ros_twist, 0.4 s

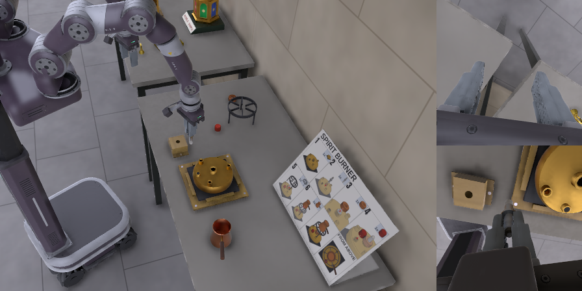R 385 -444 174, 0 1 -100, 0 -100 -1, 12. L 412 -12 226, 0 0 -100, 0 100 0, 60. Base. Camera -245 -1242 1222, 47 48 -74, 75 -66 5

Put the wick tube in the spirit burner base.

right_twist: {linear: {x: -0.002, y: -0.231, z: -0.001}, angular: {x: 0.00, y: 0.00, z: 0.00}}
right_gripper: {position: 0.000}
left_twist: {linear: {x: 0.000, y: 0.001, z: 0.000}, angular: {x: 0.00, y: 0.00, z: 0.00}}
left_gripper: {position: 0.060}
cmd_vel: {linear: {x: 0.000, y: 0.000}, angular: {z: 0.000}}
